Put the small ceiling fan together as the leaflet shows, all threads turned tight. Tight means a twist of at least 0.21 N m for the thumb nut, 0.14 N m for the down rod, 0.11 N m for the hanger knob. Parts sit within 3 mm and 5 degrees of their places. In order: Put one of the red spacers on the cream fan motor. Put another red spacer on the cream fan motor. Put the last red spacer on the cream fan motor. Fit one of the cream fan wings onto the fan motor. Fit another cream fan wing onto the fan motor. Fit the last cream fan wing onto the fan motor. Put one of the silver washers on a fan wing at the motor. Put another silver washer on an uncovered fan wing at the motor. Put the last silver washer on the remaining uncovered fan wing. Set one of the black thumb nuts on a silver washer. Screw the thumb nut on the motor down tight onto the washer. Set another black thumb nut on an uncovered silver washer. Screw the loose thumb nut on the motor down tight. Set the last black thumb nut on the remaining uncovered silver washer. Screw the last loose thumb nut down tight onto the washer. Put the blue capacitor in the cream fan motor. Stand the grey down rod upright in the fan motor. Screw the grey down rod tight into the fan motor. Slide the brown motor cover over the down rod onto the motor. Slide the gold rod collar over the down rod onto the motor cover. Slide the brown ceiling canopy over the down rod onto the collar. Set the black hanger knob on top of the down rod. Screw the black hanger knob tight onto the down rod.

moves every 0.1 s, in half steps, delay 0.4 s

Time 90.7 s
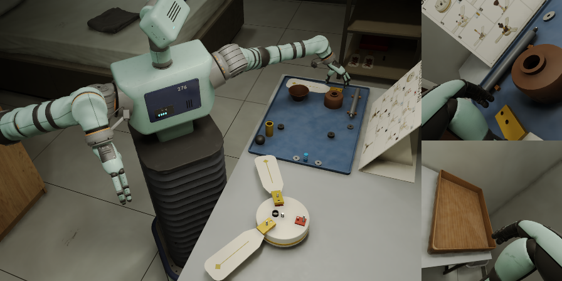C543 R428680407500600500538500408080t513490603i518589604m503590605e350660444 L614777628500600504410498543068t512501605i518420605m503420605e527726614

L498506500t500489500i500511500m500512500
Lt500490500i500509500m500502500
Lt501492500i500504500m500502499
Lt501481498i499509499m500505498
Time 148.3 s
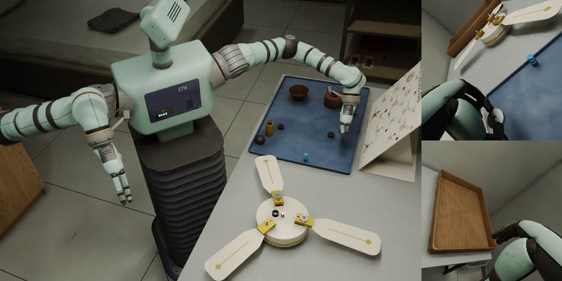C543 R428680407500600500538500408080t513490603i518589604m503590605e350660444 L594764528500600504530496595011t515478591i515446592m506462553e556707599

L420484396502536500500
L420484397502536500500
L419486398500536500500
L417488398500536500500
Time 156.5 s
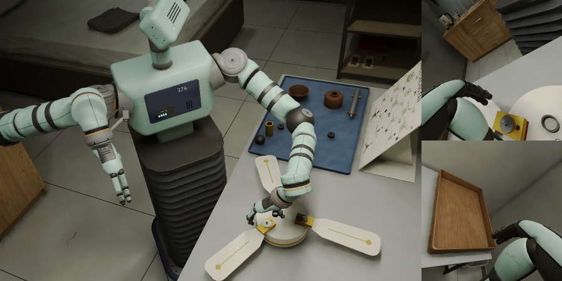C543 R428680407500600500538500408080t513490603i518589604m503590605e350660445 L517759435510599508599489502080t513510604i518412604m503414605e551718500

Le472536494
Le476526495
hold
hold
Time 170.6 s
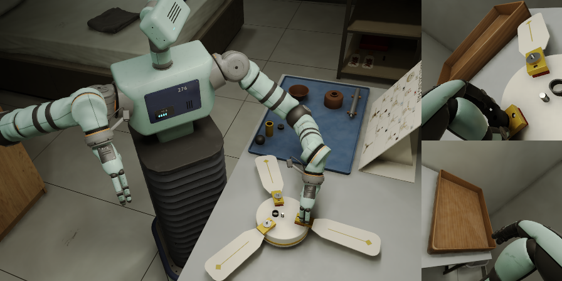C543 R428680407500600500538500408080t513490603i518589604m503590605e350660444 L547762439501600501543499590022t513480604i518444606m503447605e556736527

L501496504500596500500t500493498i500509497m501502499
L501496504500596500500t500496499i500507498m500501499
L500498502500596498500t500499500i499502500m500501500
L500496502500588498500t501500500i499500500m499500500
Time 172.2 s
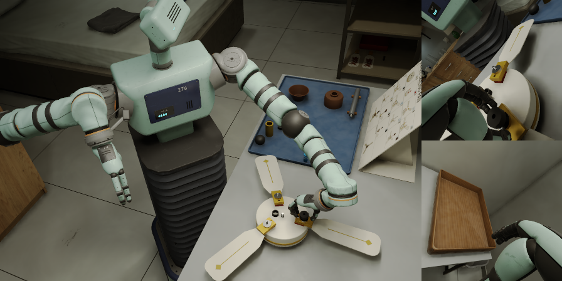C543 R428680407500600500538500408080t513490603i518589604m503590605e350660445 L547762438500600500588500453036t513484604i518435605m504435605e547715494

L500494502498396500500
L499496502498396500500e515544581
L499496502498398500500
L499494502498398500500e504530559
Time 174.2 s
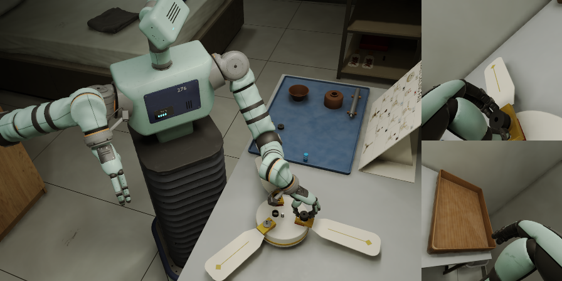C543 R428680406500600500538500408080t513490603i518589604m503590605e350660444 L547761439500600499402500518025t512482604i518444605m504444605e528750511

L502500501500604502500i499515495m500507498
L503500503500604502500
L503500503500602502500t500479493
L502500501500602502500t500481494i500513496m501506498
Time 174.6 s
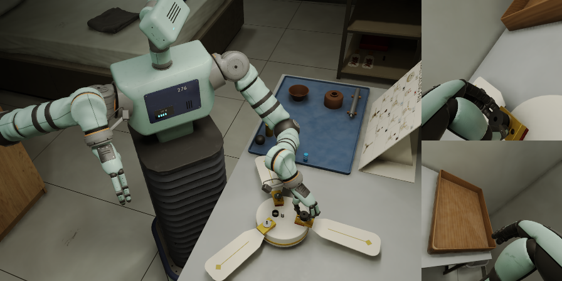C543 R428680407500600500538500408080t513490603i518589604m503590605e350660445 L547762439501600500433500575019t514477604i518444605m504445604e550742526

L502500501499602502500t500483495i500512497m501505498e513476485
L502500501499602502500t500484495
L502500501500602500500t499485496
L502500501500602500500t499486496i499511497m500505499e485478429
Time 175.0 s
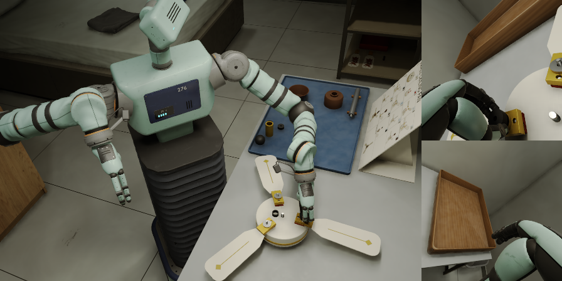C543 R428680407500600500538500408080t513490603i518589604m503590605e350660444 L547762439501600501505499600019t514476604i518444605m503446605e560733532

L500500502500604502500t499487496
L500500502500604502500m500504499
L500500502500602500500t500488496i499510497
L500500502500604500500t500493498i499506498m500503499
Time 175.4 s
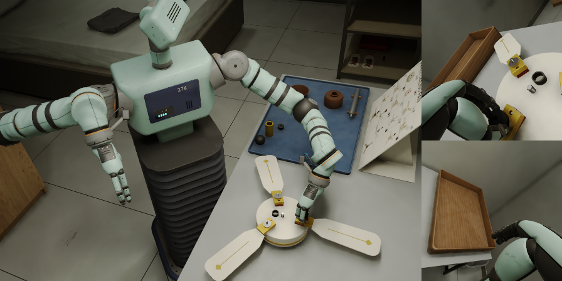C543 R428680407500600500538500408080t513490603i518589604m503590605e350660444 L547762439501600500573499569019t514476604i519444605m504445605e559728522

L500500500500604500500t500499500i500501500m500501500
L500500500500584500500t500501500i500499500m500499500
L500498502500544498500t500502500i500499500m500498500
Lt500502500i500498500m500497500
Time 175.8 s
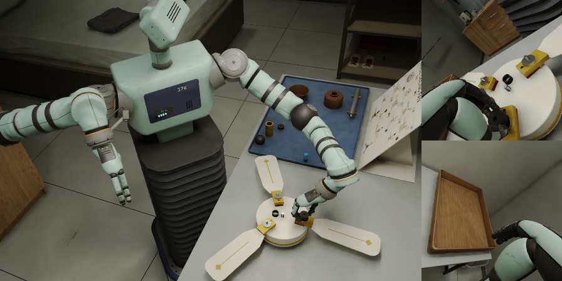C543 R428680407500600500538500408080t513490603i518589604m503590605e350660444 L547762439500600500600500498020t513477604i518444605m503445605e553719503

Lt500503500i500498500m500497500
Lt500505500i500495500m500494500
Li500494500
Li500497500
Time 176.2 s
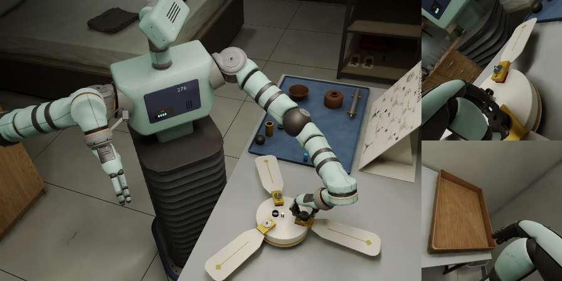C543 R428680406500600500538500408080t513490603i518589604m503590605e350660445 L547762439500600500588500452024t513479604i518441605m503443605e547714494

L497496503
Li500501500
L497498505
hold
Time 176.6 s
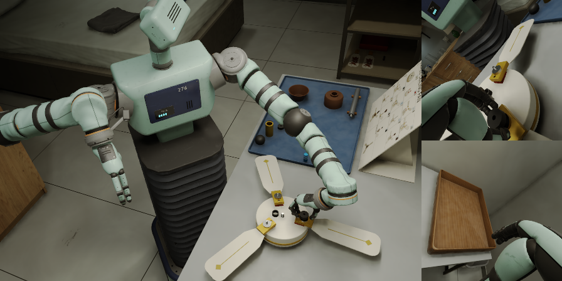C543 R428680407500600500538500408080t513490603i518589604m503590605e350659445 L548762439500600500588500452033t513483604i518436605m503438605e547714494

L499496502
L499496502500496500500
L499496502500462500500
L499496502500424500500
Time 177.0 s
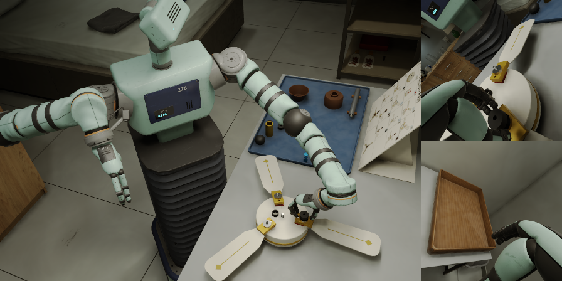C543 R428680407500600500538500408080t513490603i518589604m503590605e350659445 L547762439500600500588500452034t513484604i518436605m503437605e547714495

L501496504500406500500
L503494505498402500500
L503496503498400500500e528546584
L500496502499400502500
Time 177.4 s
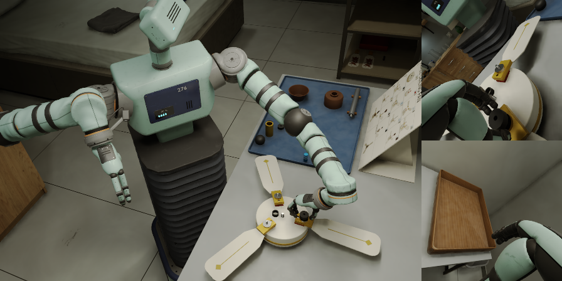C543 R428680406500600500538500408080t513490603i518589604m503590605e350660445 L547762439501600500595499470034t513484604i518436605m503437605e552718501

L500496502499402502500
L500496502498402500500
L499496502498402500500e507522556
L499496502498402500500
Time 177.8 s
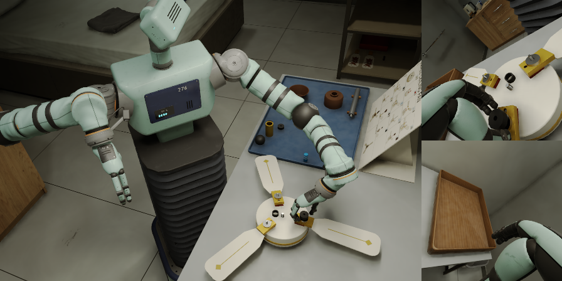C543 R428680407500600500538500408080t513490603i518589604m503590605e350659445 L547762439501600501590499543034t513484604i518436605m503437605e559727519

L499498502498402500500e492520520
L498498500500402500500
L498498500500402500500
L498498500500402500500t500499500i500502500m500502500e465532465
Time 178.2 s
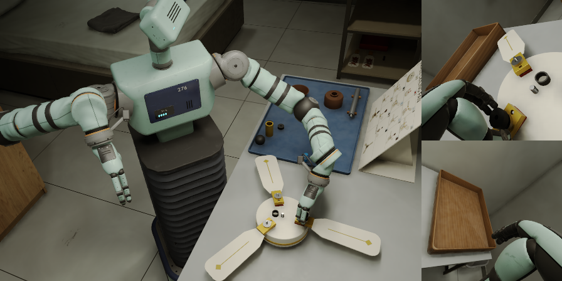C543 R428680407500600500538500408080t513490603i518589604m503590605e350660444 L547761439500600501537499593034t513484604i518436605m503437605e561731532

L500498502500400500500t500496500i500505500m500505500
L500496502500400498500
L500496500501402498500i500505500m500505500
L498498500501406498500t500497500i500505500m500505500
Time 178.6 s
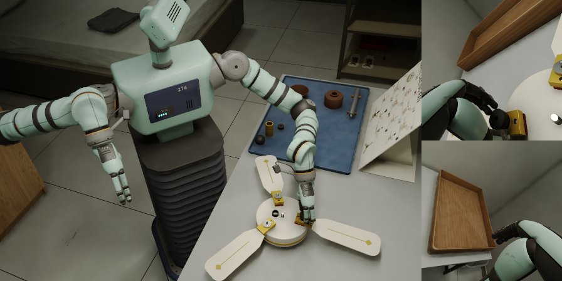C543 R428680407500600500538500408080t513490603i518589604m503590605e350660444 L547762439499600500465499594034t513484604i518437605m503437605e556736530

L497498503503442497500t500501500i500501500m501500500
L497498503503486497500t501493499i499504499m500501499
L500498502502538500500t501485496i499509497m500503498
L503498503500580500500t502478493i499514495m500506497
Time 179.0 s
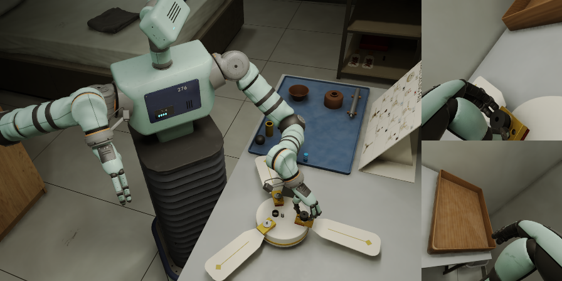C543 R428680407500600500538500408080t513490603i518589604m503590605e350659444 L547761439499600499410499544026t513481604i518442605m503442605e540745516

L503500505500598500500
L501500504502602500500t501479493i500514495m501507498
L500500502502602500500
L502500501500602502500i500515495
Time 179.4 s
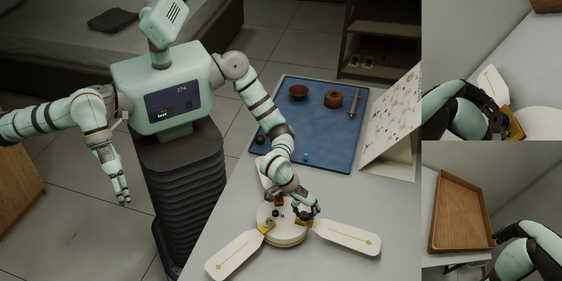C543 R428680406500600500538500408080t513490603i518589604m503590605e350659445 L547761439500600500412500548021t513478604i517444605m503444604e547742520

L502500501500602502500e528472524
L503500503499602502500
L502500501499602502500
L502500501500602500500t501481494i499514496m500506499e497486462
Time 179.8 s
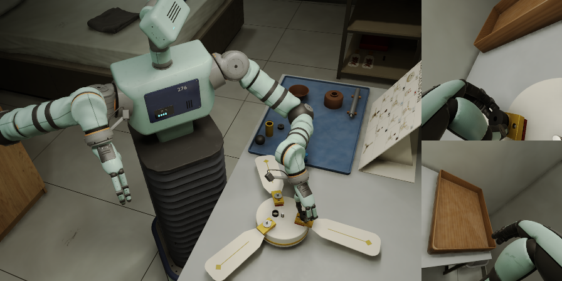C543 R428680407500600500538500408080t513490603i518589604m503590605e350660444 L547762439501600501469499595019t513477604i518445605m504445604e560732532

L502498501500602500500
L500500502500602502500
L500500502500602502500t501483495i498513496m500505498
L500500500500602500500t500485496i498511497
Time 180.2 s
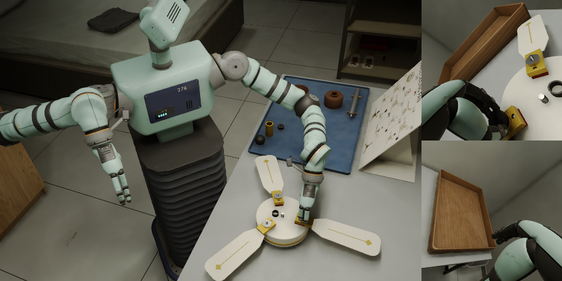C543 R428680407500600500538500408080t513490603i518589604m503590605e350660444 L547762439500600500544499590019t513477604i519445605m504445604e562728529

L500500500500602500500t500487496i499510497m500504498
L500500502500604500500t500490497i499508498m500503499
L500500502500604500500t500496499i500503499m500501500
L500500500500598500500t500501500i501500500m501500500
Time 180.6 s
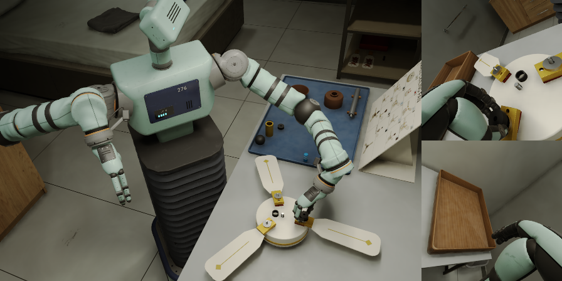C543 R428680407500600500538500408080t513490603i518589604m503590605e350660444 L547762439500600500594500535019t513477604i518444605m504445605e558722513

L500498500500564498500t500501500i500499500m500499500
L499498502500526498500t499502500i500499500m500498500
Lt499503500i500499500m500497500
Lt499506500i500496500m500494500
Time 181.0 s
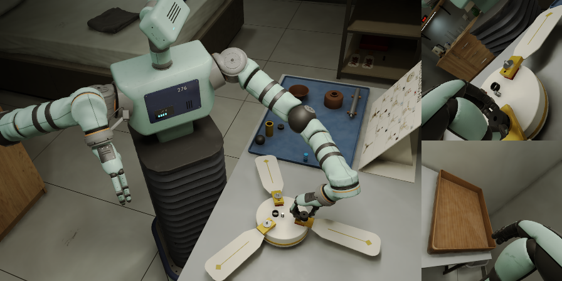C543 R428680407500600500538500408080t513490603i518589604m503590605e350660444 L547762439499600500592501460021t514477604i518443605m503445605e548713494

Li500494500
Lt500504501
L499496504500480500500i500499500m500498501
L499496504500440500500
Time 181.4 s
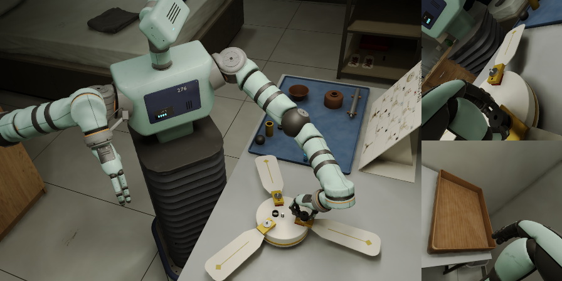C543 R428680407500600500538500408080t513490603i518589604m503590605e350660445 L547762439500600500582500443026t513480604i518441605m503442605e546712492

L499496504500412500500
L501494504498402500500
L501496504498398500500e539546587
L500496502499398502500
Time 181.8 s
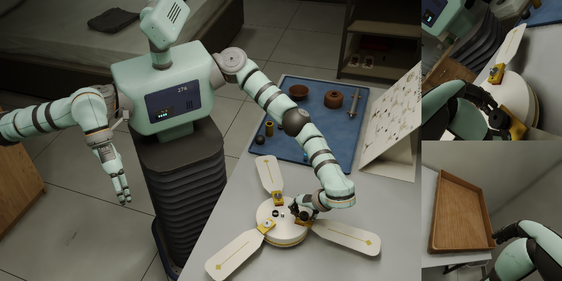C543 R428680406500600500538500408080t513490603i518589604m503590605e350660445 L547762439500600500589500454035t513485604i518436605m503437605e550714497

L500496502499398502500
L499498502498398500500
L498498500498400500500
L498496500498400500500e508516553
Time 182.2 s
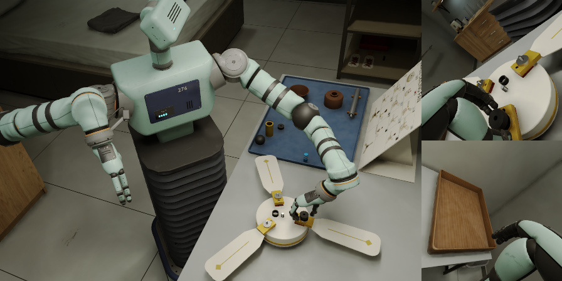C543 R428680407500600500538500408080t513490603i518589604m503590605e350659445 L547762439501600501597499526035t513485605i518437605m503437606e559723515

L499496502498400500500
L499496502498400500500e496518517
L498498500498400500500
L498498500498400500500
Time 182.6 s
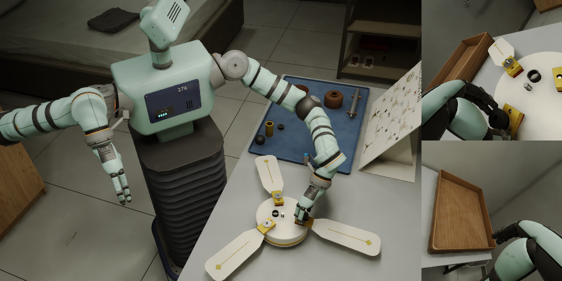C543 R428680407500600500538500408080t513490603i518589604m503590605e350660445 L547762439501600501551499586035t513485605i518437605m503437606e563727531

L500496500500398500500t500494500i500505500m500506500
L500496500500398500500e452536444
L499498502501400498500i500505500m500506500
L499498502501400498500t500495500i500505500m500504500
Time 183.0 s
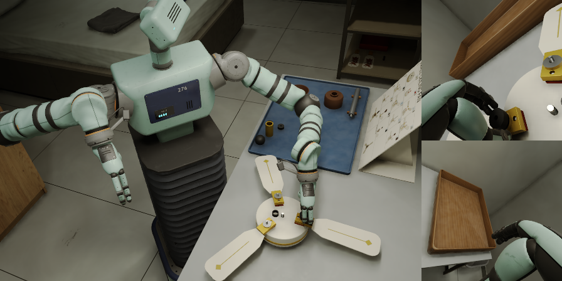C543 R428680407500600500538500408080t513490603i518589604m503590605e350660444 L547762439500600500478500598035t513485605i518437605m503437606e561731532

L499498502501418498500t500494499i499504499m500502499
Lt501486496i499508498m500505498
L500498500501512498500t503478492i499513495m500507497
L500498502502560500500t503480493i499512496m500506498
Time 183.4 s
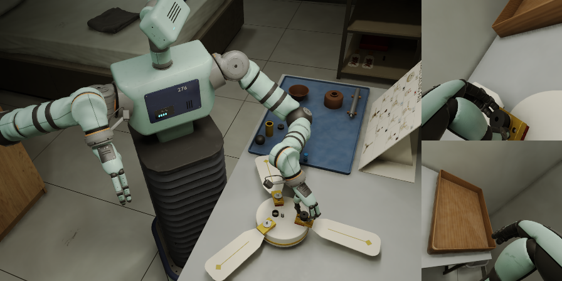C543 R428680407500600500538500408080t513490603i518589604m503590605e350660444 L547762439499600499417499555024t513480605i518442605m503443606e548740519

L501500504502590500500i500513496m500506498
L503500503502600500500t503482494
L500500502502602501500t502483495i500513496
L500500502500602502500t501485496i499511497m501504499
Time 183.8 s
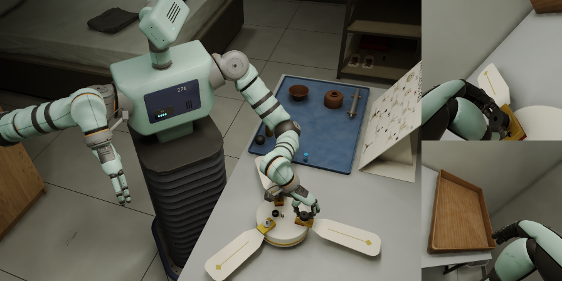C543 R428680407500600500538500408080t513490603i518589604m503590605e350660445 L547762439500600499409500542019t512477604i518444605m503446605e549740519

L500500502500602502500t500486496i499510497
L500500502500602500500t500487497i499509498m501503499
L499500502500602500500t500488497e508484492
L500500502500602502500
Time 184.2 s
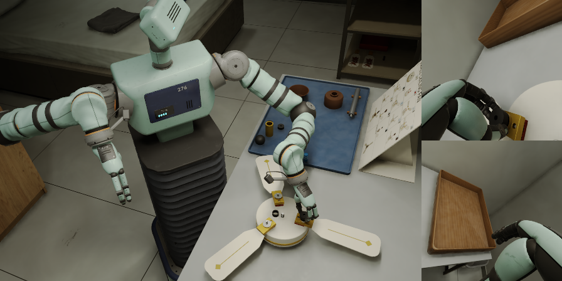C543 R428680407500600500538500408080t513490603i518589604m503590605e350660444 L547762439500600501462499592019t513476604i518444605m503446605e561730531

L500500502500602502500t501489497
L500500502500602502500t501490498
L499500502500602502500i500509498
L499500502500602500500
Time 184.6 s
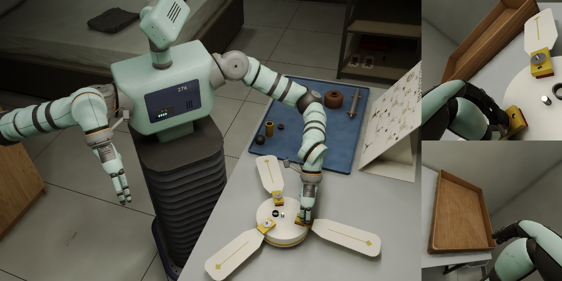C543 R428680407500600500538500408080t513490603i518589604m503590605e350660444 L547762439501600501536499593019t512476604i518443605m503445605e564725531

L499500504500602500500i500508498m500503499
L499500504500602500500t500491497i500507498
L499500504500602500500t501495499i500504499m500502500
L499500504500602500500t501499500i500501500m500501500
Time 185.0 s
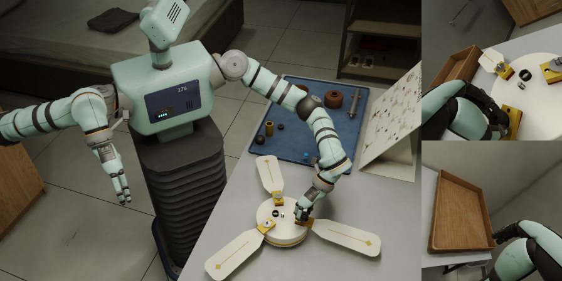C543 R428680407500600500538500408080t513490603i518589604m503590605e350660444 L547762439500600500590500543020t513477604i518444605m504446605e560721516

L501498504500584500500t501500500i500499500m500499500
L500498502500544500500t501501500i500498500m500498500
Lt500502500i500497500m500497500
Lt500503500i500497500m500497500
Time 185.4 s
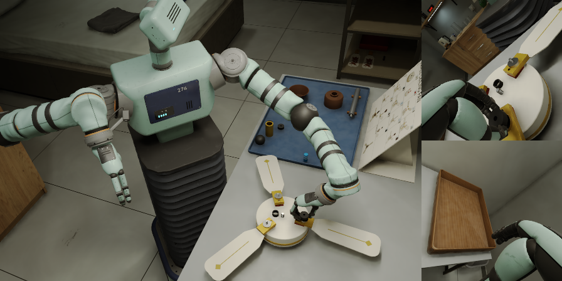C543 R428680407500600500538500408080t513490603i518589604m503590605e350660445 L547762439500600500595500469020t512478604i518444605m503446605e550713497

Lt500506500i500494500m500493500
L499496504t500505500i500496500
Lt500503500
hold
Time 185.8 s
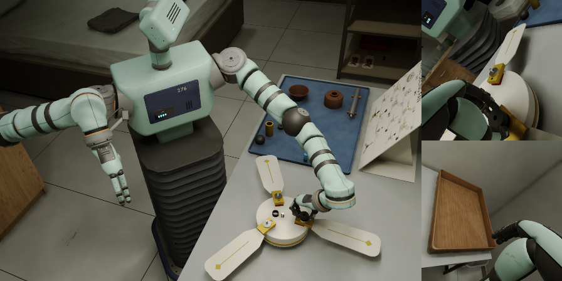C543 R428680407500600500538500408080t513490603i518589604m503590605e350660445 L547762439500600500582500443025t513480605i518441605m503443605e546711492

L499496502500484500500
L499496504500446500500
L499496506500414500500
L501496504500402500500
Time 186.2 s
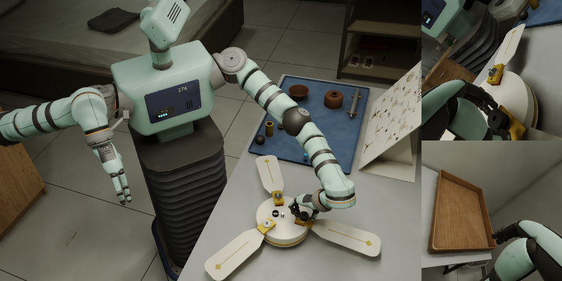C543 R428680407500600500538500408080t513490603i518589604m503590605e350660445 L547762439500600500582500443035t512484605i518437605m503437605e546711492

L501496504498398500500
L501496504499398502500e535540588
L500496502499400502500
L498496500498400500500
